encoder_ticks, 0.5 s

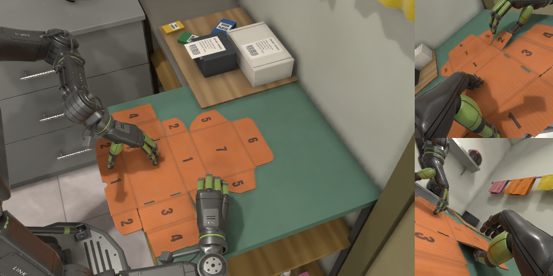R joints 19 18 4 68 108 -80 -91, 504 -166 798, 28 76 -58, 21 54 81, 38, tips 15 21 125, 21 73 126, 4 73 125, -12 74 122, -28 76 109. L joints 50 28 -82 124 21 -87 81, 360 3 782, -7 -11 -99, -98 18 5, 96, tips 15 12 123, 22 -106 124, 4 -105 125, -13 -107 122, -28 -105 102. Torso joints 370. Base. Camera 306 -730 1728, 22 60 -77, 93 -36 -1
2261,2256,2092,2827,3273,1142,1016,38,15,21,125,21,73,126,4,73,125,-12,74,122,-28,76,109,2616,2365,1112,3462,2292,1063,2972,96,15,12,123,22,-106,124,4,-105,125,-13,-107,122,-28,-105,102,370,0,0,2048

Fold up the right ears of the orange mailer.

2248,2250,2089,2890,3261,1170,1063,36,15,22,124,21,73,126,4,73,125,-12,74,122,-28,76,109,2609,2366,1110,3441,2312,1079,2964,96,15,12,123,21,-105,124,4,-110,125,-13,-107,122,-28,-105,102,370,0,0,2048
